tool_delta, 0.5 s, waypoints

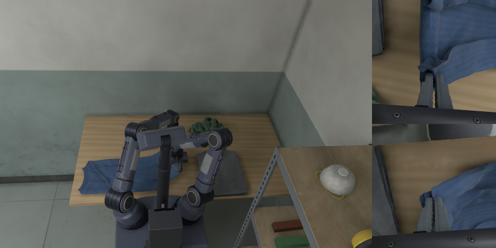R 69 1439 1106, 11 99 2, -99 11 -13, 2. L 40 1440 1312, 11 99 2, -99 11 -12, 3. Base. Camera 1603, 6 70 72, 100 -8 0

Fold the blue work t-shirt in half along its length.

R500511483504501500498 L500511484504500500497
